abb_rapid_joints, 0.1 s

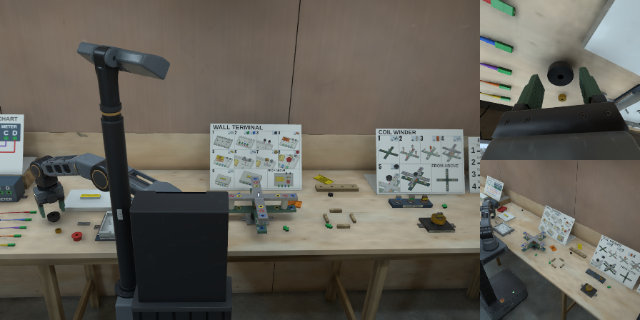R joints -60 72 36 0 72 -156, 384 552 50, 0 0 -100, 59 -81 0, 62. Torso joints 499. Base. Camera -999 -83 978, 89 -5 -45, -4 -100 4
MoveAbsJ [-59.6,71.8,36.1,0.2,72.1,-156.3], vmax, fine, tool0;
g_MoveTo 61.6;
Set_torso [498.6];
Set_base [0.0,0.0,0.0];

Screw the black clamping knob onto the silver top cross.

MoveAbsJ [-59.5,73.3,36.4,0.2,70.2,-156.3], vmax, fine, tool0;
